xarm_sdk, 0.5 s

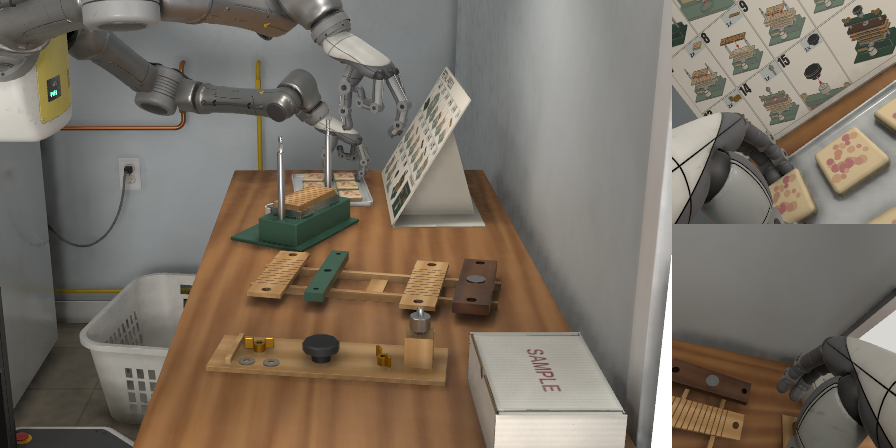R 703 -296 302, 0 0 -100, 86 -51 0, 66, tips 12 10 134, 26 92 136, 7 92 135, -11 44 71. L 666 438 20, 0 0 -100, -100 -7 0, 46, tips 13 -20 134, 25 -82 135, 7 -82 135, -10 -43 68. Base. Camera 644 -1862 639, 0 95 -31, 100 0 0
right.set_servo_cartesian([702.6, -296.4, 301.6, 180.0, 0.0, 59.4])
right.set_gripper_position(542)
right.move_thumb(11.9, 9.7, 134.0)
right.move_index(25.6, 91.8, 135.7)
right.move_middle(6.9, 92.2, 135.1)
right.move_ring(-10.8, 43.6, 71.4)
left.set_servo_cartesian([666.3, 437.8, 19.7, -180.0, -0.1, -85.8])
left.set_gripper_position(378)
left.move_thumb(13.5, -19.6, 134.1)
left.move_index(25.4, -81.9, 135.3)
left.move_middle(7.0, -82.0, 135.2)
left.move_ring(-10.3, -43.2, 68.4)
base.move(0.0, 0.0, 0.0)

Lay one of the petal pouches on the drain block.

right.set_servo_cartesian([702.9, -296.2, 301.5, 180.0, 0.0, 59.4])
right.move_thumb(11.8, 10.0, 133.9)
right.move_middle(6.9, 92.3, 135.1)
right.move_ring(-10.8, 43.9, 71.0)
left.set_servo_cartesian([660.5, 426.1, 55.7, -180.1, -0.2, -87.0])
left.set_gripper_position(253)
left.move_thumb(13.6, -31.0, 131.9)
left.move_index(24.9, -75.3, 134.3)
left.move_middle(7.0, -75.5, 134.2)
left.move_ring(-10.3, -43.8, 62.6)
base.move(0.0, 0.2, 0.0)
